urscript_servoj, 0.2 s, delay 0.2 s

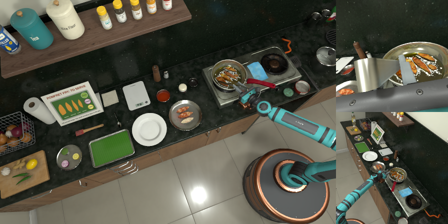R joints -39 -9 113 -108 18 -68, 651 394 265, 92 37 -14, 37 -93 0, 28. Base. Camera 53 914 1498, 39 -4 -92, -23 -97 -6
servoj([-0.6805, -0.1598, 1.9717, -1.8913, 0.3103, -1.1951])
rq_move(191)
set_base([0.000, 0.000, 0.0000])

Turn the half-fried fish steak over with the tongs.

servoj([-0.6656, -0.1185, 1.8284, -1.0305, 0.3181, -2.0501])
rq_move(193)
set_base([0.000, 0.000, 0.0001])
